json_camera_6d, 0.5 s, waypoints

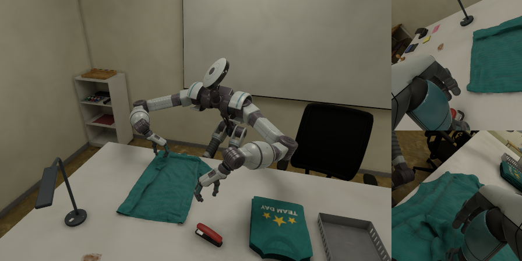R -251 167 1691, -1 87 49, 97 12 -20, 40, tips 21 27 153, 30 88 154, 6 88 155. L 60 330 1206, -1 87 48, 95 -14 27, 54, tips 21 -21 153, 30 -95 155, 6 -95 155. Base. Camera 1051, 1 -87 -49
{"right": {"position": [-0.251, 0.167, 1.691], "rotation": [0.231, -0.470, 0.852, 0.973, 0.124, -0.195], "gripper": 0.040, "thumb": [0.021, 0.027, 0.153], "index": [0.030, 0.088, 0.154], "middle": [0.006, 0.088, 0.155]}, "left": {"position": [0.060, 0.330, 1.206], "rotation": [-0.308, -0.464, 0.831, 0.951, -0.141, 0.274], "gripper": 0.054, "thumb": [0.021, -0.021, 0.153], "index": [0.030, -0.095, 0.155], "middle": [0.006, -0.095, 0.155]}, "base": [0.000, 0.000, 0.000]}

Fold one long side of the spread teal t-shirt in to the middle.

{"right": {"position": [-0.252, 0.215, 1.709], "rotation": [0.187, -0.475, 0.860, 0.982, 0.102, -0.158], "gripper": 0.040, "thumb": [0.021, 0.027, 0.153], "index": [0.030, 0.088, 0.154], "middle": [0.006, 0.088, 0.155]}, "left": {"position": [0.060, 0.330, 1.206], "rotation": [-0.308, -0.464, 0.831, 0.951, -0.141, 0.274], "gripper": 0.054, "thumb": [0.021, -0.021, 0.153], "index": [0.030, -0.094, 0.155], "middle": [0.006, -0.096, 0.155]}, "base": [0.000, 0.000, 0.000]}
